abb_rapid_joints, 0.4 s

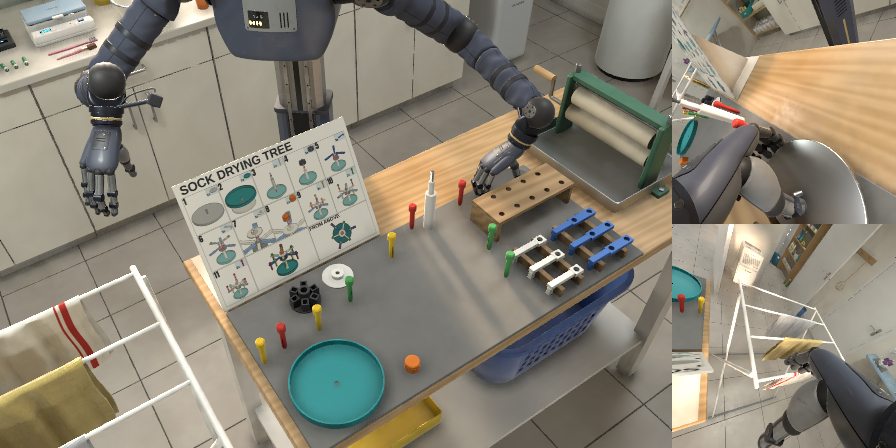R joints 35 38 -25 116 33 -94 35, 546 -240 1129, 0 0 -100, 100 0 0, 96, tips 15 -12 123, 21 106 124, 4 106 125, -13 107 122, -28 104 102. L joints -38 38 43 87 80 -86 -118, 193 557 891, 9 19 -98, -23 96 17, 77, tips 15 0 124, 21 -92 125, 4 -91 125, -12 -87 122, -27 -85 109. Torso joints 870. Base. Camera 1439 382 1984, -69 -14 -71, -15 99 -5
T_ROB_R: MoveAbsJ [34.6,38.3,-25.1,115.5,33.0,-93.9,34.7], vmax, fine, tool0;
T_ROB_R: g_MoveTo 96.0;
T_ROB_R: Set_thumb [15.0,-12.1,123.1];
T_ROB_R: Set_index [21.1,105.7,124.2];
T_ROB_R: Set_middle [4.0,106.3,125.3];
T_ROB_R: Set_ring [-12.5,106.7,121.6];
T_ROB_R: Set_little [-28.2,104.4,102.2];
T_ROB_L: MoveAbsJ [-38.3,37.6,42.6,87.5,79.5,-85.8,-118.0], vmax, fine, tool0;
T_ROB_L: g_MoveTo 76.7;
T_ROB_L: Set_thumb [15.3,0.5,124.1];
T_ROB_L: Set_index [21.1,-91.5,125.1];
T_ROB_L: Set_middle [3.7,-90.8,125.4];
T_ROB_L: Set_ring [-12.4,-87.4,121.8];
T_ROB_L: Set_little [-27.4,-84.6,109.0];
Set_torso [869.9];
Set_base [0.0,0.0,0.0];

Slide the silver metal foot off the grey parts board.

T_ROB_R: MoveAbsJ [34.6,38.3,-25.0,115.4,33.1,-93.8,34.6], vmax, fine, tool0;
T_ROB_R: Set_thumb [14.9,-12.0,123.1];
T_ROB_R: Set_index [21.1,105.6,124.3];
T_ROB_R: Set_ring [-12.6,106.7,121.6];
T_ROB_L: MoveAbsJ [-38.5,37.4,42.6,88.1,78.9,-85.4,-117.6], vmax, fine, tool0;
T_ROB_L: g_MoveTo 57.6;
T_ROB_L: Set_thumb [17.4,-42.0,119.8];
T_ROB_L: Set_index [20.2,-72.5,125.6];
T_ROB_L: Set_middle [4.6,-80.0,124.4];
T_ROB_L: Set_ring [-12.5,-86.6,121.8];
T_ROB_L: Set_little [-27.3,-89.2,109.2];
